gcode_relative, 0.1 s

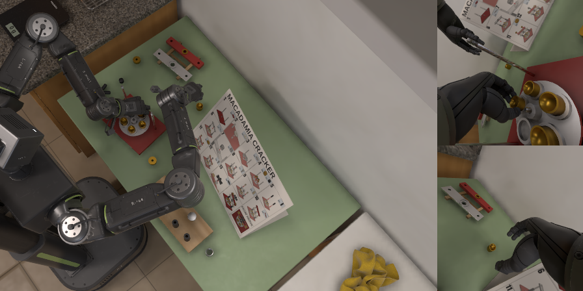R 596 -61 154, 0 1 -100, 99 16 0, 54, tips 13 6 104, 20 73 106, 5 73 105, -9 34 56, -18 32 50. L 458 50 54, 26 16 -95, -84 52 -14, 17, tips 13 -22 104, 20 -53 105, 5 -49 105, -8 -36 47, -18 -35 43. Base. Camera 186 -569 1550, 25 21 -94, 74 -67 4

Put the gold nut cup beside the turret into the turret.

T1 G91 G1 X0.0 Y0.0 Z0.0 A0.0 B0.0 C0.0 S54.8
T2 G91 G1 X0.0 Y0.0 Z0.0 A0.0 B0.0 C0.0 S2.2
T2 M100 (middle) 0.3 -0.7 1.0
